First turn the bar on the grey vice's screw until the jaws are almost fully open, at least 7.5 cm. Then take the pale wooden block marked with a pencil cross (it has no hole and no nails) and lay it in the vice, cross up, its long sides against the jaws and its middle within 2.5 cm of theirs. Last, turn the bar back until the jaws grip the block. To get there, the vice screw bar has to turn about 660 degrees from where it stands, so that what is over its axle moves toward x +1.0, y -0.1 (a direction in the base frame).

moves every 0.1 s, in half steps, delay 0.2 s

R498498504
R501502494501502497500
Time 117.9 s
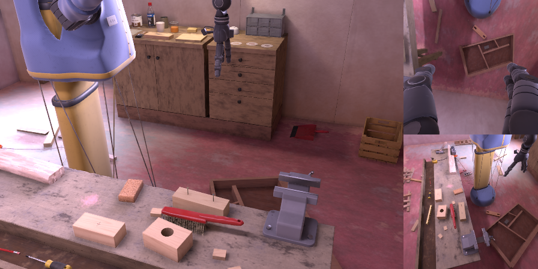C529 R520633639500600500522500598153t500408677i515590678m485590678e454511560

R508508483500504493500
R515518461500506488500
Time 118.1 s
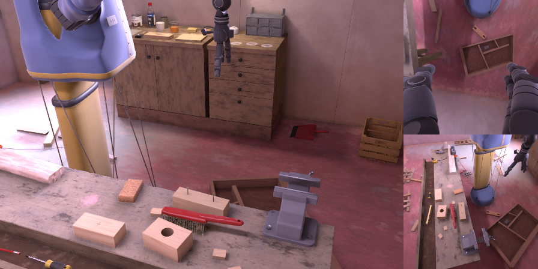C529 R520633639500600500522500598153t500408677i515590678m485590678e454511560

R525530440500510481500
R533540426499512477500e464538445
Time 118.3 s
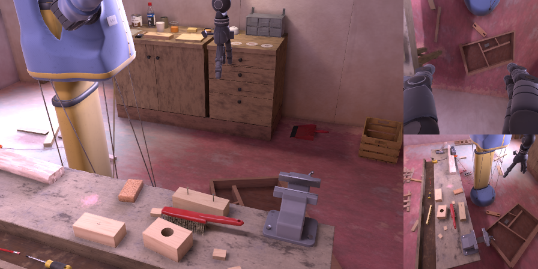C529 R521634637503600500524500597153t500408677i515590678m485590678e453512558

R537548421495514474500
R536550424494514473500
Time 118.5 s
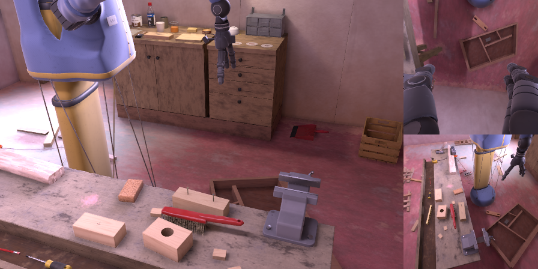C529 R526640627512599499529497596153t500408677i515590678m485590678e448517550

R537552425491514472500
R537552425489516472500e484544468
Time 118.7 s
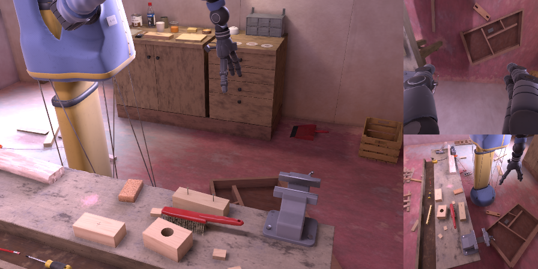C529 R529644620519598497532497595153t500408677i515590678m485590678e446519548

R537554425487516473500e487550470
R538554427484516472500e490574463
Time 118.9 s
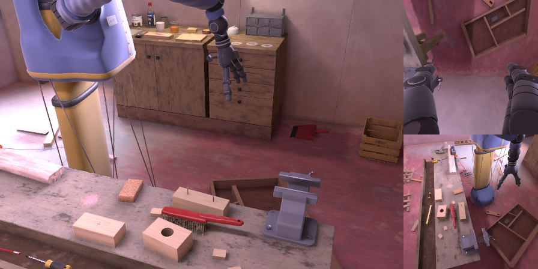C529 R533650611528596493537496593153t500408677i515590678m485590678e444524543

R535556426482516473500e496576469
R537558425482516473500e506562484
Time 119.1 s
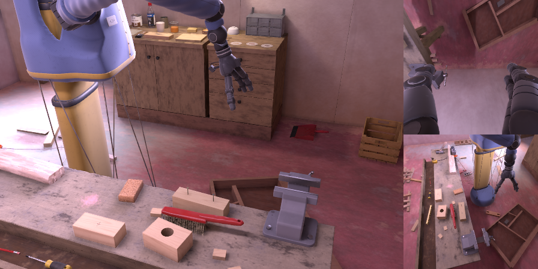C529 R539657601538591484543498590153t500408677i515590678m485590678e443533539

R540556426482518476500
R537556425481520479500
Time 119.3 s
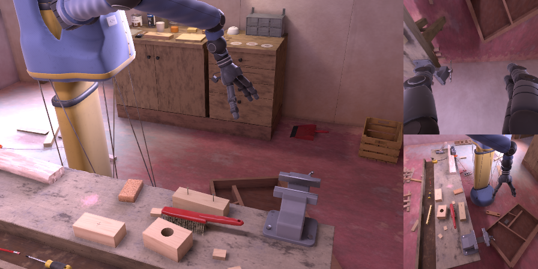C529 R542662594543588478547499588153t500408677i515590678m485590678e443537537

R537554425480522480500
R536554424481522482500e539544520
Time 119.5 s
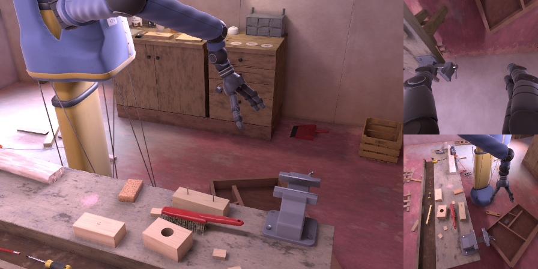C529 R546668585548583470553500585153t500408677i515590678m485590678e444541537

R536552424480524484500
R536550424481524486500
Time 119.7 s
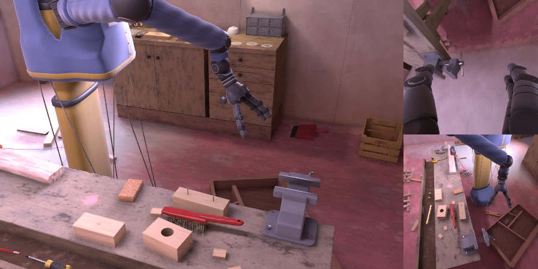C529 R550674577550577460560502580153t500408677i515590678m485590678e447546538

R534548428483524489500
R526540437485522491500
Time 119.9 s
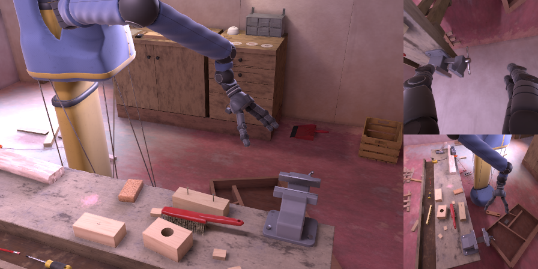C529 R554680568550572451567504574153t500408677i515590678m485590678e452550541

R519524459488516493500e523558513
R508510480493510497500e509546503
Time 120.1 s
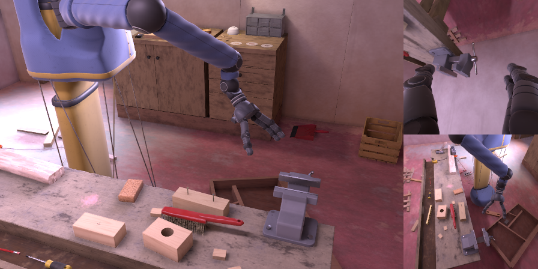C529 R558685559547567443573506568153t500408677i515590678m485590678e457556544

R500502493e504528499
R499496503
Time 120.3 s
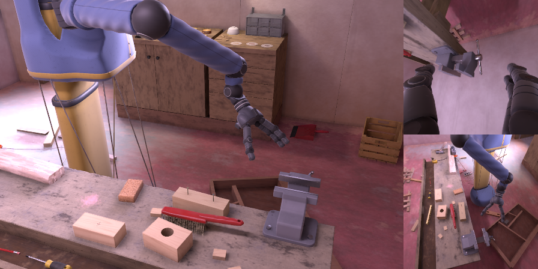C529 R560688555545564438577507563153t500408677i515590678m485590678e459563545

hold
hold
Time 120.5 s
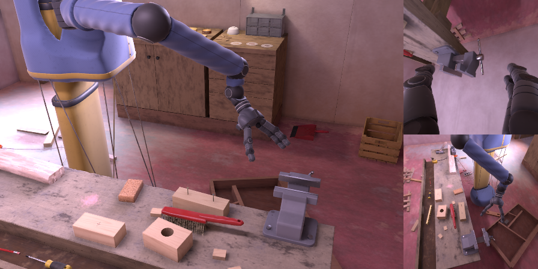C529 R560688554545564438577507563153t500408677i515590678m485590678e460563546

hold
hold
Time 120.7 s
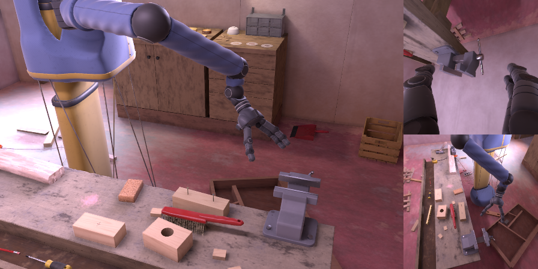C529 R560688555545564438577507563153t500408677i515590678m485590678e460564546

R496496505
R496494505
hold
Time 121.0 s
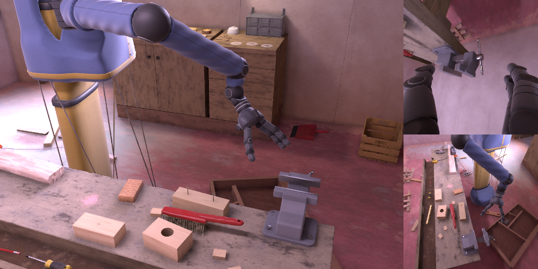C529 R560688555545564438577507563153t500408677i515590678m485590678e460564546

hold
R501498504497500499500
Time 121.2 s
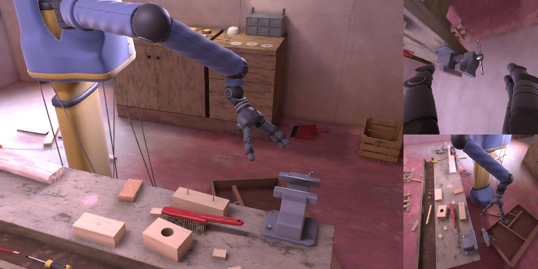C529 R560688555545564438577507563153t500408677i515590678m485590678e460564546

R515500509495500496500
R534502516491502494500
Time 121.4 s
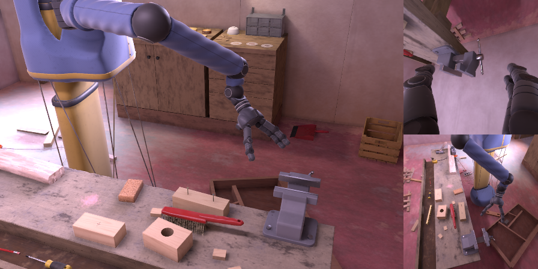C529 R560687555545564437577507563153t500408677i515590678m485590678e460564546

R562508521485506488500
R588514528483510482500e583552589
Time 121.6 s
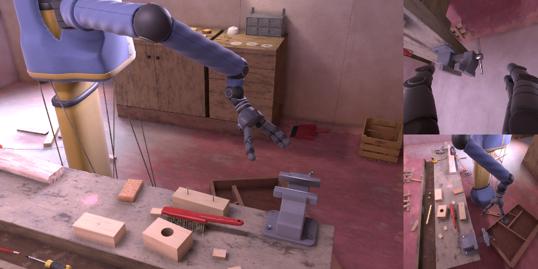C529 R561688555546562437577507563153t500408677i515590678m485590678e461564547

R601522529484512475500e585562604
R606522526484514472500
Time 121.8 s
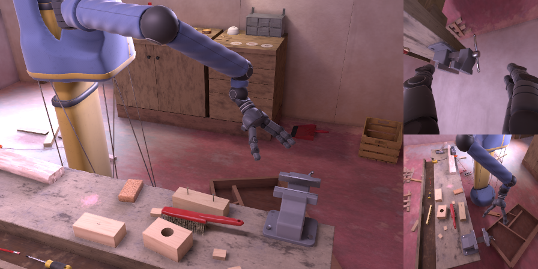C529 R567689557547557433579508561153t500408677i515590678m485590678e468568553

R603522518486516471500
R596522508487516470500
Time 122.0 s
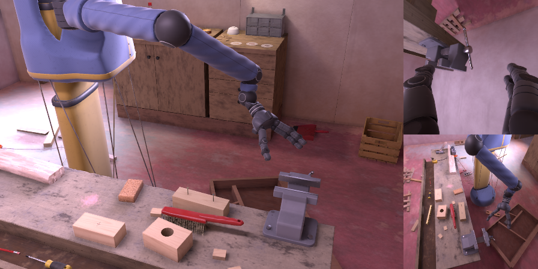C529 R579691559548550428582504557153t500408677i515590678m485590678e477574564

R576520488490514473500e526590565
R551514469493510478500e509568539
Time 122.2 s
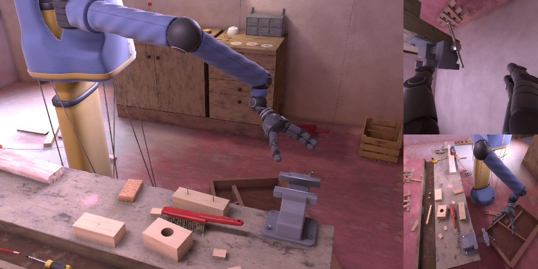C529 R590694561548541422586499552153t500408677i515590678m485590678e484583575

R518506447496506486500e499530510
R504496445497500492500
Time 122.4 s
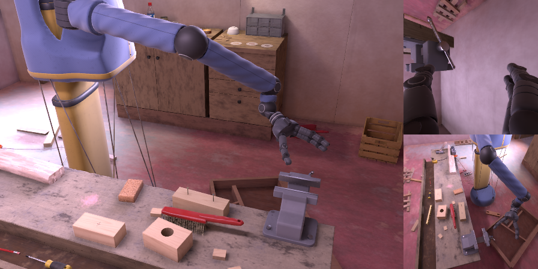C529 R600696560546534418588492547153t500408677i515590678m485590678e488592584

R509488448
R525486462
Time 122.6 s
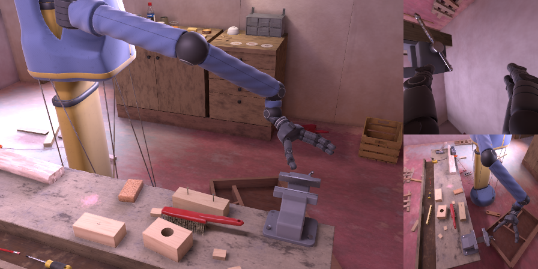C529 R602698553545529416589488544153t500408677i515590678m485590678e487596584

R545492473e505520518
R554504481e509536532
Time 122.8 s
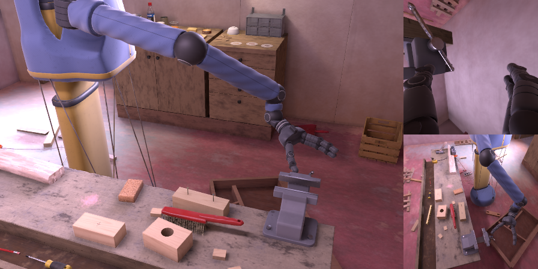C529 R603697549546529416589488544153t500408677i515590678m485590678e487595583

R552518485
R546528486
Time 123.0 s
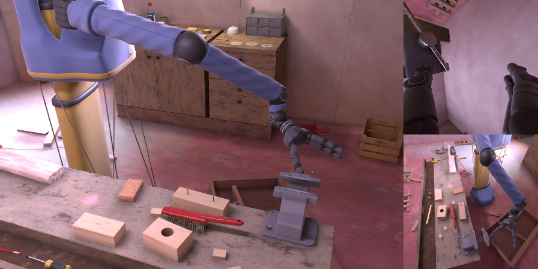C529 R610697545546529416589488544153t500408677i515590678m485590678e488598586

R538542489t500505502
R531550492t500506503
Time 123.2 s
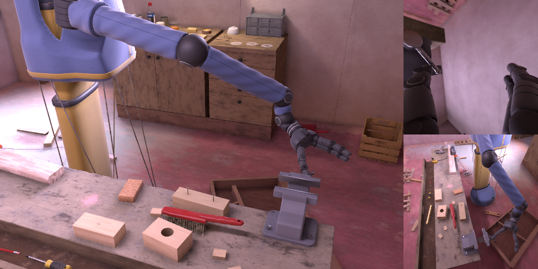C529 R614698543545529416589488544153t500404675i515590678m485590678e489600589

R517560496t500507503e495582551
R502566503t500507503e489582541
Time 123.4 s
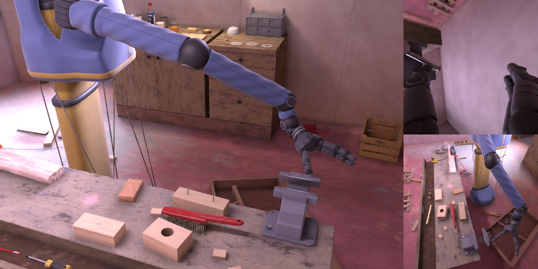C529 R618703541545529415589489544153t500404675i515590678m485590678e490606595

R484568508t500507503
R469564515
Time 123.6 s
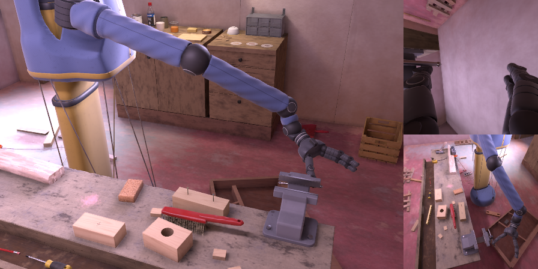C529 R621710540545529415589489544153t500406676i515590678m485590678e490617603

R453552519
R442540521t500498499
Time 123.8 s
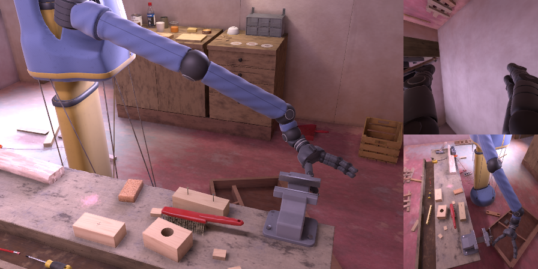C529 R620718542546529416589489545153t500412678i515590678m485590678e489621603

R433524522t500495498
R431510522501502497500t500492497e485492459
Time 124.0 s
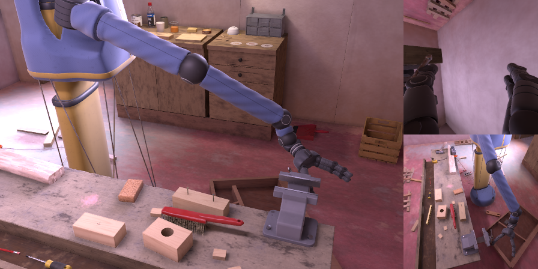C529 R617722543546529416589489545153t500415679i515590678m485590678e488621601

R432492521t500488496
R435478521t500486495
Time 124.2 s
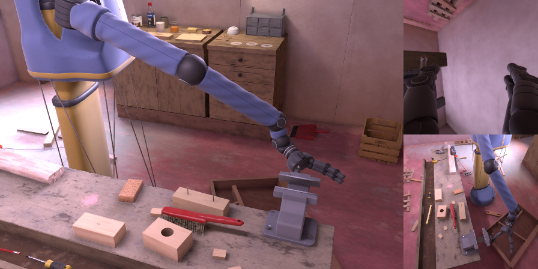C529 R609725546547529417588488546150t500418680i515590678m485590678e485618593

R442458517t500485494
R448446512t500485493
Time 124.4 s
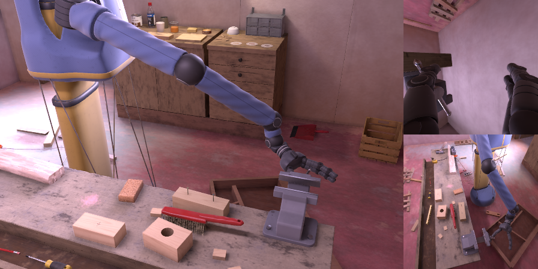C529 R604725549547528417588488546150t500418681i515590678m485590678e484617590

R462432508t500485493e489470462
R480424506t500488494
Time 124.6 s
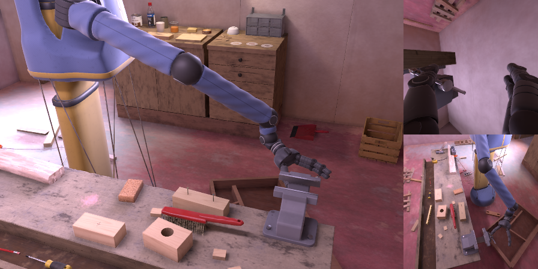C529 R599722551547529417588487545153t500414680i515590678m485590678e482614583

R498424501
R513428494t500495497
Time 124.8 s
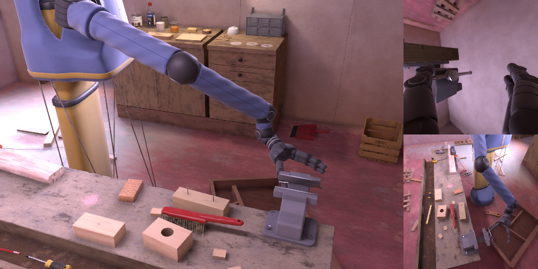C529 R595715552547529417588486545153t500408677i515590678m485590678e480610577

R532434491t500499499
R544442488t500503501e524468525
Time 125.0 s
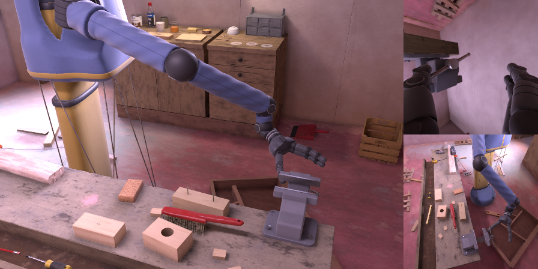C529 R594708552547529416588486545153t500401673i515590678m485590678e479607574

R553462486t500505502e530476538
R561474484t500507503e531488547
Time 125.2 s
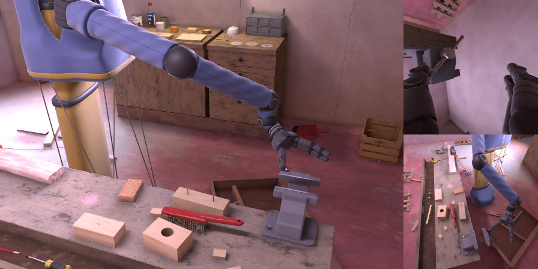C529 R598701550547529416589486544153t500399672i515590678m485590678e479603573

R561494484t500510505e530506557
R561510484t500511505e528524565
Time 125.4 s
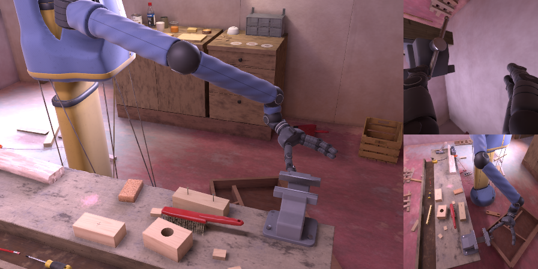C529 R604697548546528416589487544153t500398671i515590678m485590678e482601577

R554526488t500513506e525540570
R544538490t500514507e518550567
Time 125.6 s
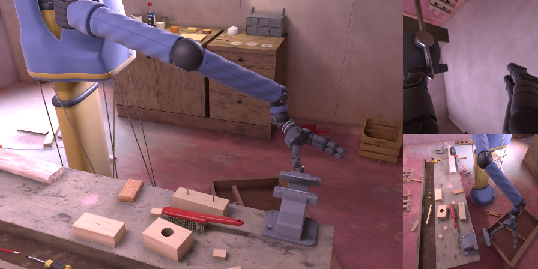C529 R610697545545528416589487544153t500399672i515590678m485590678e485601582

R533550495t500514507e512562569
R521558498t500514506
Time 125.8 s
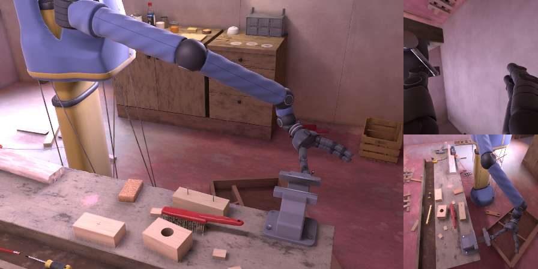C529 R616699543545528415589488543153t500401673i515590678m485590678e488604589

R505566504t500512505
R489570509
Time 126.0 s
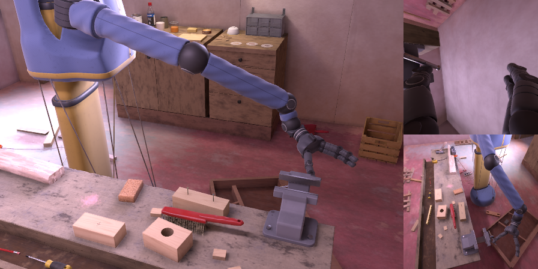C529 R620704542545528415589489544153t500405675i515590678m485590678e490609596

R474566515
R457558519t500501500
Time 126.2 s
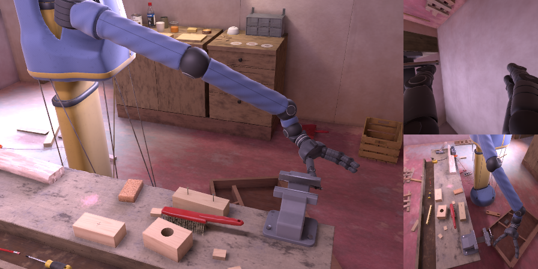C529 R622711542545528415589489544153t500412678i515590678m485590678e490616602

R444546520t500496499e486518478
R435532521t500492497e486504464
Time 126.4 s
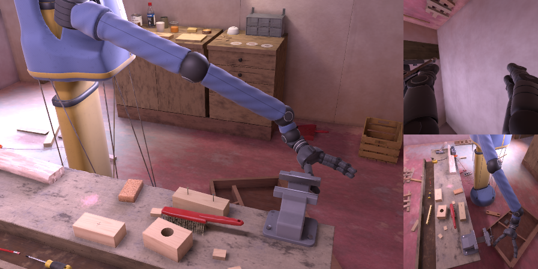C529 R620718543546528416589489545151t500417680i515590678m485590678e489621604

R433516522t500489496e484492453
R433500522t500486494e484490453
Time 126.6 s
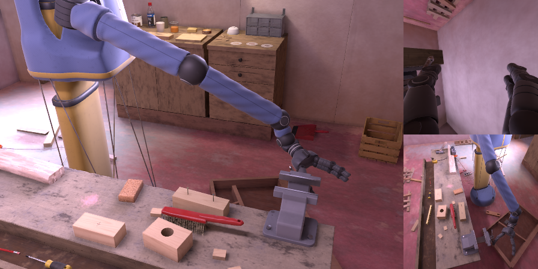C529 R614724546547528416588488545148t500420681i515590678m485590678e487621598

R434484520t500484494e483484452
R436468518t500482493
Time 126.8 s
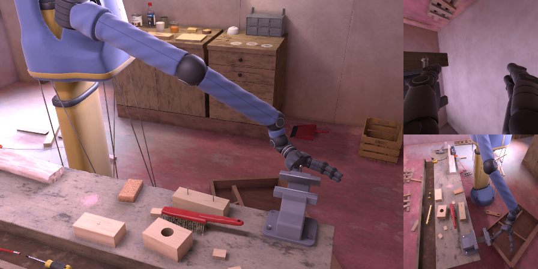C529 R609725548547528416588488546147t500421681i515590678m485590678e486619594

R445450515t500480492
R456440510t500480491
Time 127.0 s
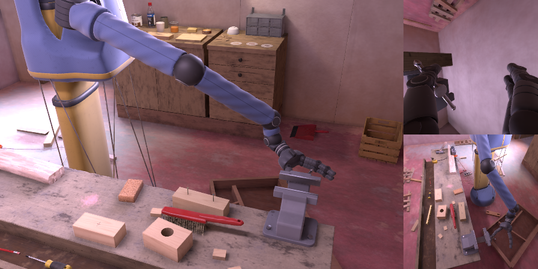C529 R603724551547528417588487546149t500419681i515590678m485590678e484617588

R472430504t500484492
R489426502e497472481
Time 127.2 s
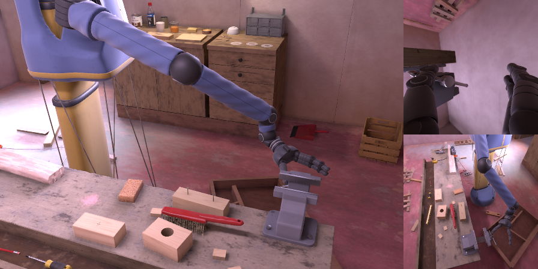C529 R598720553547529417588486545153t500413679i515590678m485590678e481613581

R507428496t500494496e504470492
R523434495t500499499e513468506
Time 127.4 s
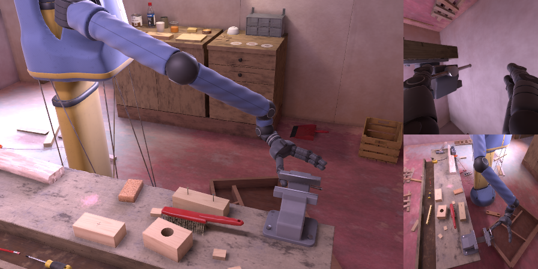C529 R595713553547529417588486545153t500403674i515590678m485590678e479611576

R529450493t500503502
R527464494t500506504
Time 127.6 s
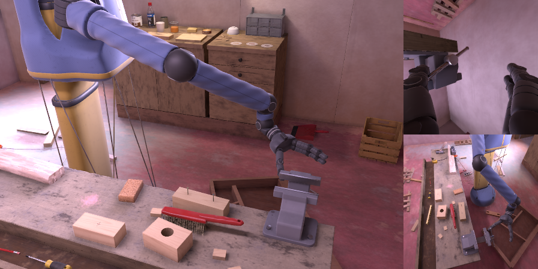C529 R595705552547529416588486545153t500397671i515590678m485590678e478607574

R514480500t500508505
R504490502t500510505
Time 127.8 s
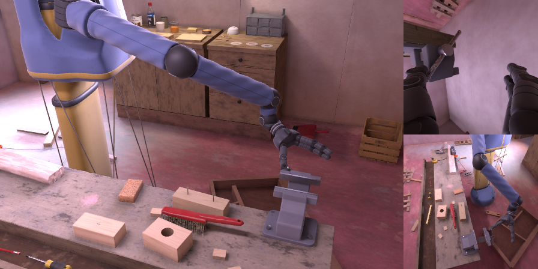C529 R599700551546528416589487545153t500397671i515590678m485590678e480603574

Rt500509504
Rt500508503
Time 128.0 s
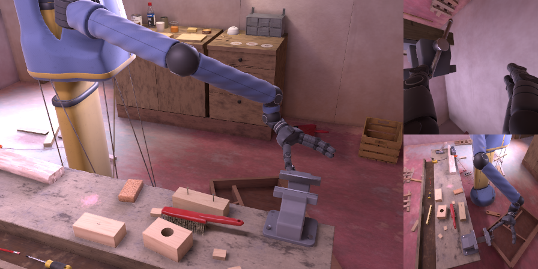C529 R601698551546529416589487544153t500401674i515590678m485590678e481602575

Rt500508503
hold
